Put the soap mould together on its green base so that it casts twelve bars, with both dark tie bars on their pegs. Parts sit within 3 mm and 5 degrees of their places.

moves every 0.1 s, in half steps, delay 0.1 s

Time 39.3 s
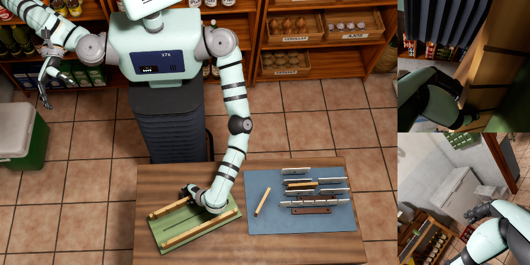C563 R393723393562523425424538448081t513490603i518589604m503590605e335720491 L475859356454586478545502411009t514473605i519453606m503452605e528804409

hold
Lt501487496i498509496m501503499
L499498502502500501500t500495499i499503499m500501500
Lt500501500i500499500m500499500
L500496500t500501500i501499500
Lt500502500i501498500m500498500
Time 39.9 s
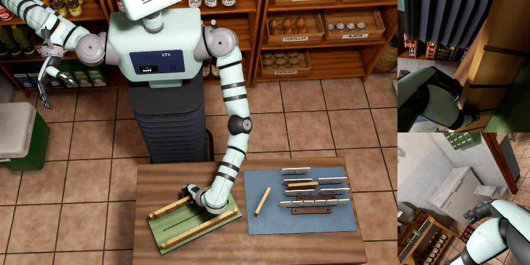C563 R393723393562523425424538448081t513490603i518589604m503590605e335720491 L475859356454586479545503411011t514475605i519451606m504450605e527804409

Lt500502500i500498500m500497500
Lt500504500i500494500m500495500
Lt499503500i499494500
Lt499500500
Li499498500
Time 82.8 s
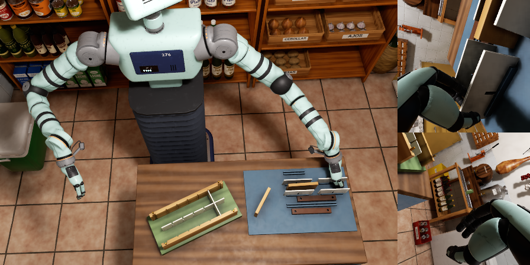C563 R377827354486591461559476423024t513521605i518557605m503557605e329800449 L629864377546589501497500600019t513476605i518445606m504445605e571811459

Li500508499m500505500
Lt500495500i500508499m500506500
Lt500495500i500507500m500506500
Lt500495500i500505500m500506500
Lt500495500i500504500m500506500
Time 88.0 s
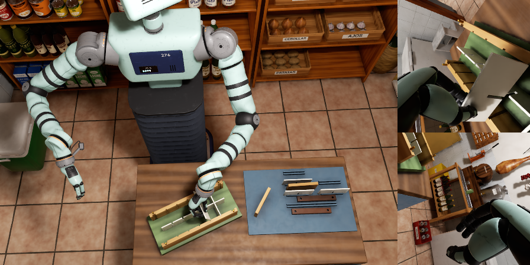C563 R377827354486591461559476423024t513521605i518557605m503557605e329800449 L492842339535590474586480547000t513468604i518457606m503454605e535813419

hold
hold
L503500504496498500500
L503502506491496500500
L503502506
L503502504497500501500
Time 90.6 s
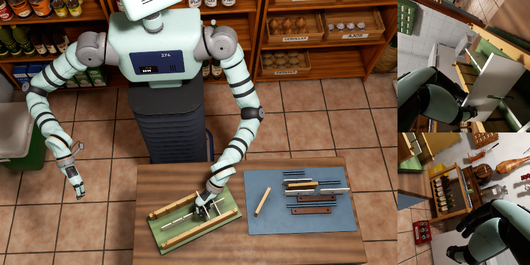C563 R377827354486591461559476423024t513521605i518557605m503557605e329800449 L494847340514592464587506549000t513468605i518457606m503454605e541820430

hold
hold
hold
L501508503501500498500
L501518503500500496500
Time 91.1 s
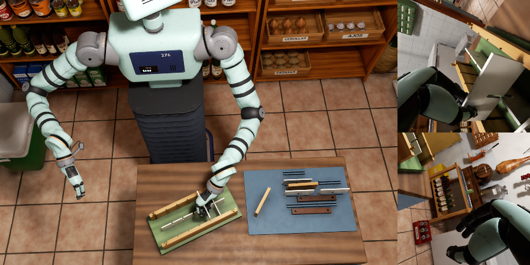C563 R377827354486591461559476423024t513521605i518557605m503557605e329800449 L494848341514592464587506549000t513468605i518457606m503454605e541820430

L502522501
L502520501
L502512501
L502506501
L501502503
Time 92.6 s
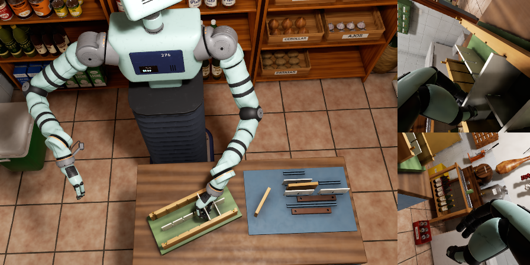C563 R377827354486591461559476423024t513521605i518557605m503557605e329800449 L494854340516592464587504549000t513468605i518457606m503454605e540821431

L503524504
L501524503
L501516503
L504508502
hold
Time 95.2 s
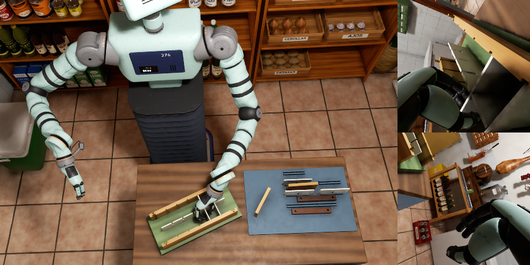C563 R377827354486591461559476423024t513521605i518557605m503557605e329800449 L495856340516592464587504550020t513477605i518444605m503445605e540821431

L540430506500488500500
L573442508499480497500
L593466510497476496500
L603488511496476498500
L607498513498476499500
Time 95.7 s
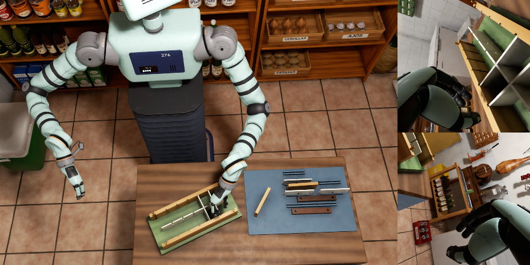C563 R377827354486591461559476423024t513521605i518557605m503557605e329800449 L515844342524591466577504564020t513477605i518444605m503445605e550819437

L604500514499476497500e534498534
L602502513498476495500e527498533
L604502514498476495500e528494532
L603500516499476497500e528490532
L604500518499476497500e527490529
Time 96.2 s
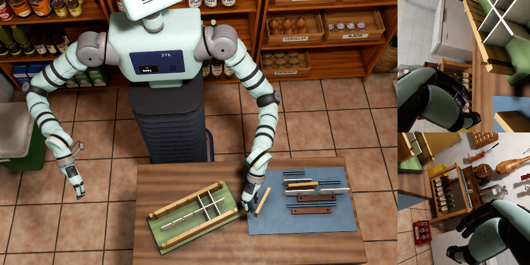C563 R377827354486591461559476423024t513521605i518557605m503557605e329800449 L544845346533590472560503580020t513477605i518444605m503445605e559817446

L604500518498476495500e526490528
L604500518498476495500e523490524
L602500517499476497500e521490521
L601502519499478497500e518488517
L602502522500476496500e518488517
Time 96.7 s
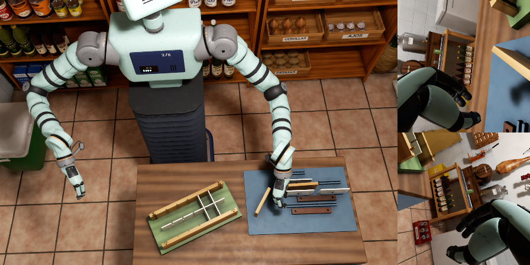C563 R377827354486591461559476423024t513521605i518557605m503557605e329800449 L573846351541589479541502591020t513477605i518444605m503445605e566814453

L602500522500476496500e517486511
L604500523500476496500e516486509
L603498525500476496500e513486505
L600500525500476496500
L600500525500476496500
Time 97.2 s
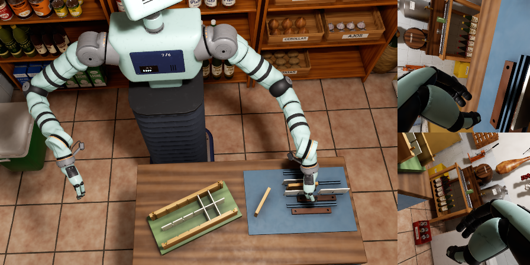C563 R377826354486591461559476423024t513521605i518557605m503557605e329800449 L605847359548587491517501598020t513477605i518444605m503445605e570810455

L600500525500476496500
L597504526500476496500
L587514525500478496500
L571524521500482496500
L542532511
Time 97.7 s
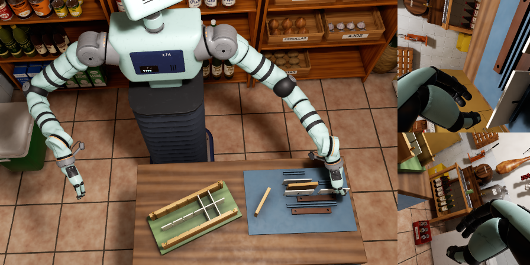C563 R377826354486591461559476423024t513521605i518557605m503557605e329800449 L628851365551586500499500600020t513477605i518444605m503445605e572806451

L513532505
L499518502
L497504501
hold
hold
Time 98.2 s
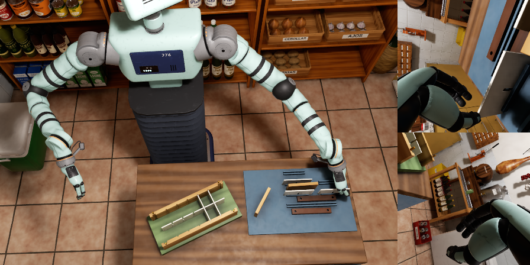C563 R377826354486591461559476423024t513521605i518557605m503557605e329800449 L630856365551586501498500600020t513477605i518444605m503445605e571806450

hold
hold
L497496501500498500500
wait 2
L497516501
L497534501
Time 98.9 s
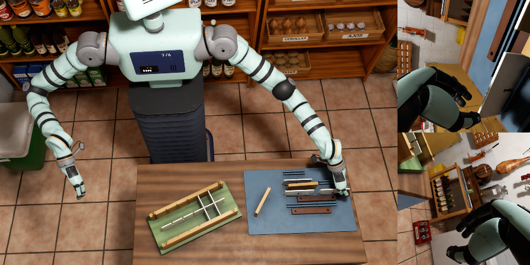C563 R377826354486591461559476423024t513521605i518557605m503557605e329800449 L629857365551586501497500600020t513477605i518444605m503445605e571806449

L497536501
L499528502
L499514502
L498502504
hold
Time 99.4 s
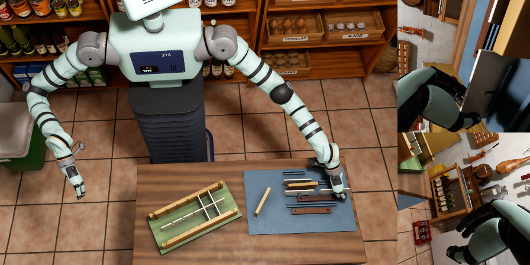C563 R377827354486591461559476423024t513521605i518557605m503557605e329800449 L629864365551586501497500600020t513477605i518444605m503445605e569808446

hold
Lt500496500i500502500m500503500
Lt500494500i500504500m500505500
Li500504500
Lt499495500i500505500m500505500
Lt499495500i500505500m500505500
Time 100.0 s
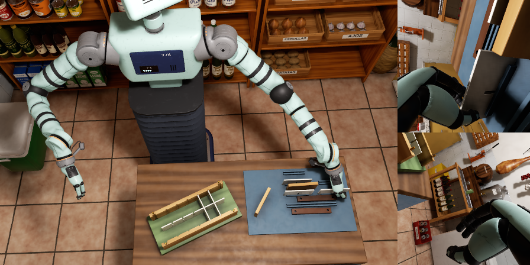C563 R377827354486591461559476423024t513521605i518557605m503557605e329800449 L629864365551586501497500600011t513472605i518448605m503449605e569808446

Lt500495500i500505500m500505500
Lt500495500i500505500m500505500
Lt500494500i500505500m500505500
Lt500499500i500505500m501500500
Lt501495498i500502499m501502499
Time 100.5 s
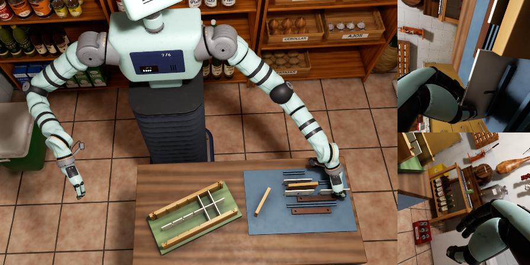C563 R377826354486591461559476423024t513521605i518557605m503557605e329800449 L629864365551586501497500600001t512468606i518454606m503454606e569808446

Lt501490496i499503498m500503498
Lt501488495i499504497m500504498
L499494502t501489496
L499480502i500506498m500505498
L499464502
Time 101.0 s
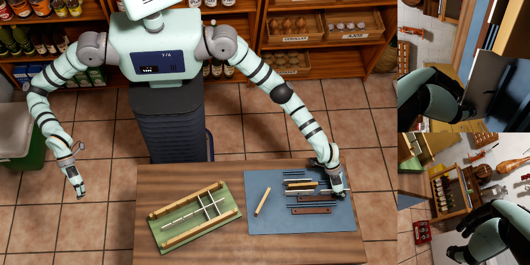C563 R377827354486591461559476423024t513521605i518557605m503557605e329800449 L629864365551586501497500600000t512467604i517454605m503454606e569807447

L499446502
L499434502
L499438502
L499446502
L499468502
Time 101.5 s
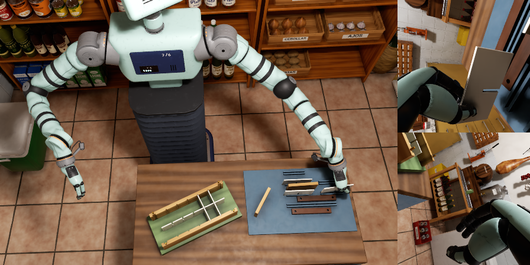C563 R377826354486591461559476423024t513521605i518557605m503557605e329800449 L629849365551586501497500600000t513467605i518454605m503455606e573804451

hold
hold
L499496502
L495494502500502500500
L469484490503510499500
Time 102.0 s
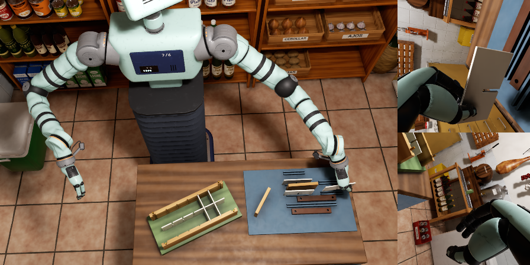C563 R377827354486591461559476423024t513521605i518557605m503557605e329800449 L629847365551586501498500600000t513467605i518454605m503455606e573804452

L437472477504518500500
L417464468504522500500
L406462467504524500500
L402464467504526500500
L401470468506526501500
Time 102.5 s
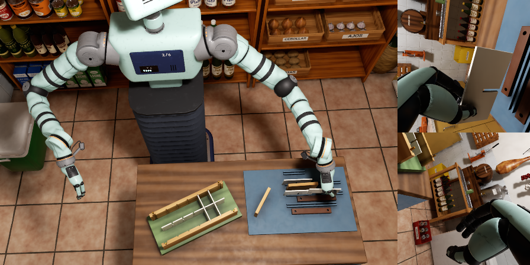C563 R377827354486591461559476423024t513521605i518557605m503557605e329800449 L607839356552585494518496598000t513467605i518454605m503455606e573805451

L398480469506526501500e483510477
L397488468504526500500
L393494471504526500500
L394496473504526500500
L394496476504526500500
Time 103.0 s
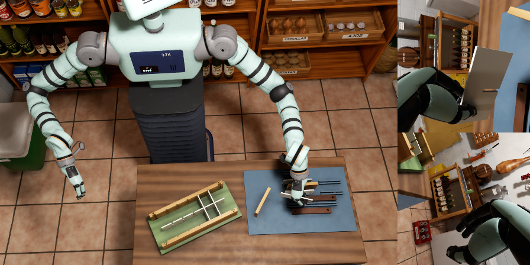C563 R377827354486591461559476423024t513521605i518557605m503557605e329800449 L578837347550586486542490590000t513467605i518454605m503455605e568808445

L394496476504528500500
L395496479505528498500
L395498483505526498500
L392498484504526500500
L394496485505526498500e461510463
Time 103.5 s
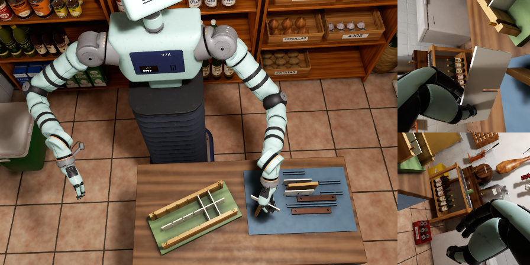C563 R377827354486591461559476423024t513521605i518557605m503557605e329800449 L549837340547586478563485576000t513467605i518454605m503455605e560810435

L393496487504526497500t500491497
L392496489504526497500
L396496490504526497500
L395498492504526497500
L394498494504526497500
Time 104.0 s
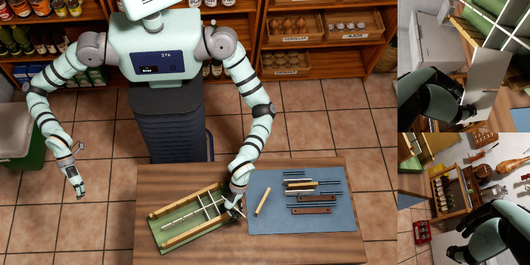C563 R377827354486591461559476423024t513521605i518557605m503557605e329800449 L519837336543585470579480558000t513467605i518454605m503455605e549811425

L395496497504526497500
L394496498504526497500
L395498499502526496500e440498467
L404504500502522496500e441500474
L419510501501518498500
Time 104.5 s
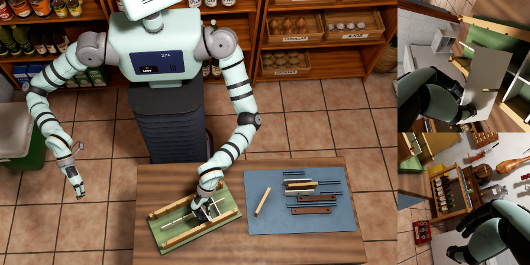C563 R377827354486591461559476423024t513521605i518557605m503557605e329800449 L489837335539584463589475537000t513467605i518454605m503455605e534810416

L450522504500510500500
L479528505500504500500
L496518503
hold
hold
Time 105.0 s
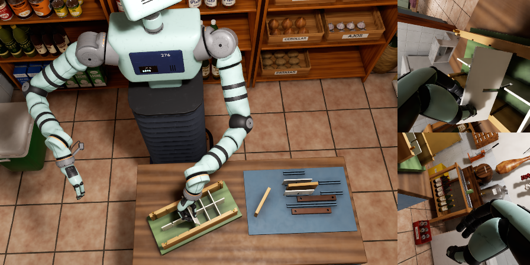C563 R377827354486591461559476423024t513521605i518557605m503557605e329800449 L482842335538584462591474533000t513467605i518454605m503455605e529811415

hold
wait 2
L504498502
L505498503
hold
hold
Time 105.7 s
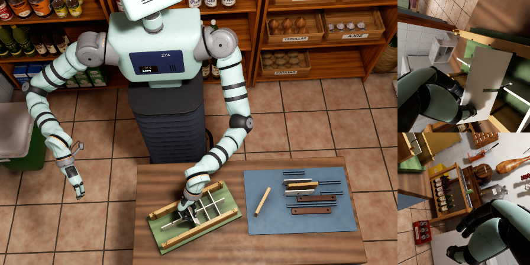C563 R377827354486591461559476423024t513521605i518557605m503557605e329800449 L482843335538584462591474532000t513467605i518454605m503455605e529811415

hold
L503498504502502501500
L504502502502504501500
L502504501
L501504503
L501502503
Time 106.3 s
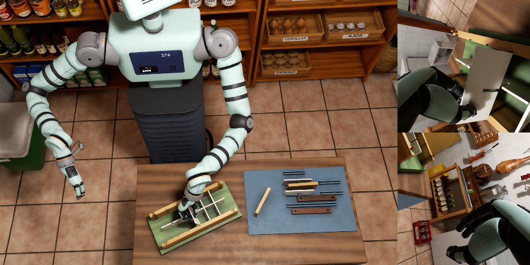C563 R377827354486591461559476423024t513521605i518557605m503557605e329800449 L482844335537585462592474531000t513467605i518454605m503455605e529811415

L501502503497500501500
L500502504497496501500
L500502504498494499500
L500500504498496499500
hold
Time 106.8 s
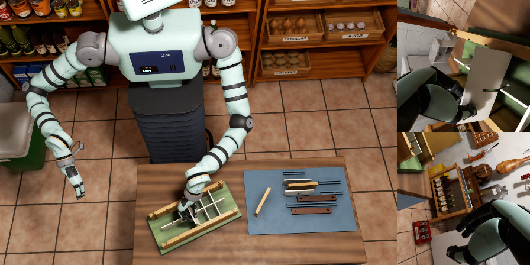C563 R377827354486591461559476423024t513521605i518557605m503557605e329800449 L482845335538584462591475533000t513467605i518454605m503455605e529812416

L503498504500500504500
L505500503501502510500
L508500502499506515500
L510500503494508519500
L513504505491504525500
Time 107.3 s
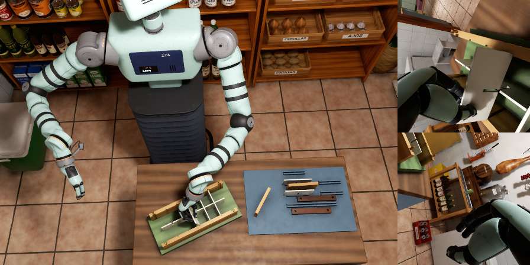C563 R377827354486591461559476423024t513521605i518557605m503557605e329800449 L482846335530587460593483531000t513467605i518454605m503455605e532814419

L517506507492500527500
L513504505495498518500
L505500503496500507500
Lt499491497i499507497m501504498
L501496503500500500500
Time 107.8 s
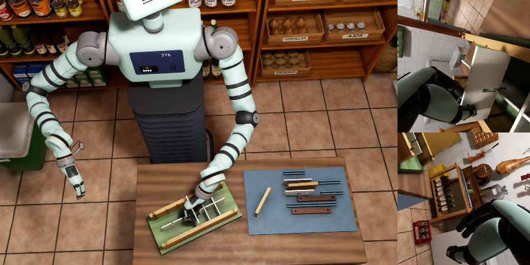C563 R377827354486591461559476423024t513521605i518557605m503557605e329800449 L484847336516588455595499531000t513467605i518454605m503455605e536817423

hold
hold
L504508502
L504518502501498503500
L504522502
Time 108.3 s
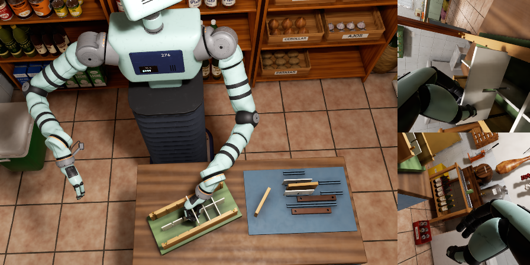C563 R377827354486591461559476423024t513521605i518557605m503557605e329800449 L485849336516588455595499532000t512467605i517455605m504455605e535818424

L502522501500500500500
L502514501
L502504501
L501500503
L503500504
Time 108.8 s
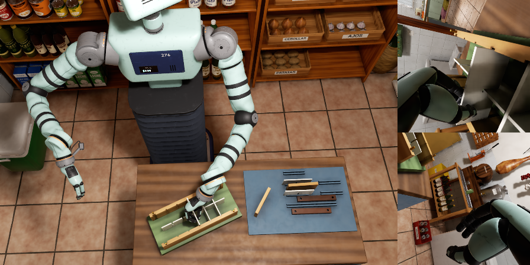C563 R377827354486591461559476423024t513521605i518557605m503557605e329800449 L485853335515588455595500532000t512467605i517455605m504455605e535818424

hold
L501500503
hold
L501502503
hold
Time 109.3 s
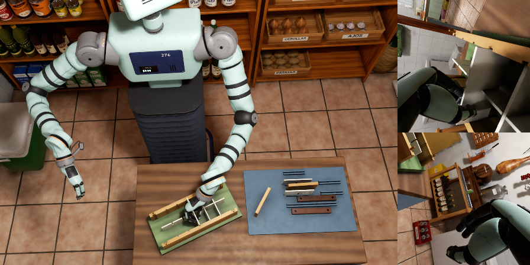C563 R377827354486591461559476423024t513521605i518557605m503557605e329800449 L485854336516588455595500532000t512467605i517455605m504455605e534819425

hold
hold
L501510503
L501524503
L503524504
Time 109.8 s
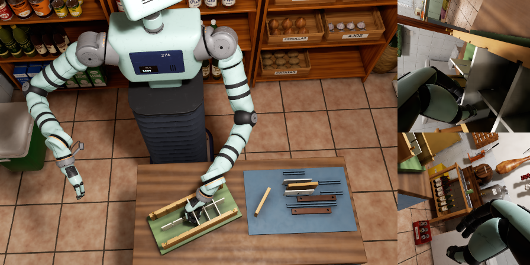C563 R377827354486591461559476423024t513521605i518557605m503557605e329800449 L485857336516588455595499532000t512467605i517455605m504455605e534819425

L503516504
hold
L502500501
hold
hold
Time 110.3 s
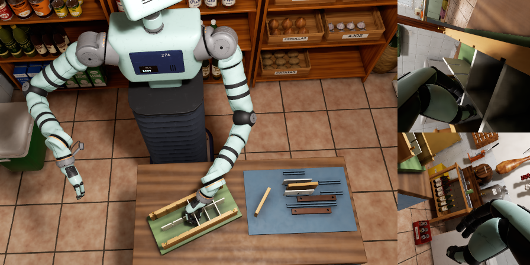C563 R377827354486591461559476423024t513521605i518557605m503557605e329800449 L485860336516588455595500532000t512467605i517455605m504456605e533820426

Lt500493498i500505498m500502499
Lt500498500i500502500m500501500
Lt500501500i500499500m500499500
Lt500501500i500499500
Lt500502500i500498500m500498500
Lt500502500i500497500m500497500
Lt500506500i500494500m500493500
Lt500510499i500489500m500489500
Lt500510499i500490500m500489500
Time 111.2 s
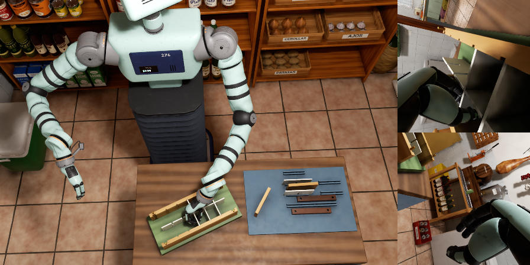C563 R377827354486591461559476423024t513521605i518557605m503557605e329800449 L485860336516588455595500532013t512474605i518448605m504448605e533820426

hold
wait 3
L501496503
hold
hold
L504490502
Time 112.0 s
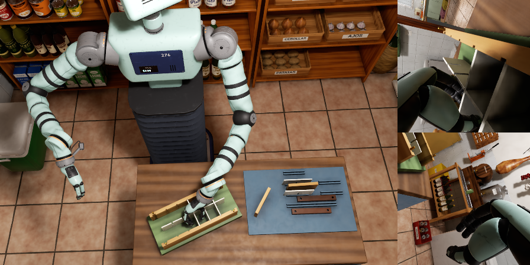C563 R377827354486591461559476423024t513521605i518557605m503557605e329800449 L485860336516588455595500532027t512481604i518441605m503441605e533820426

L504464502500498500500
L505440503500494500500
L510442503500482500500e500500500
L517456502500470500500
L524466502500464500500
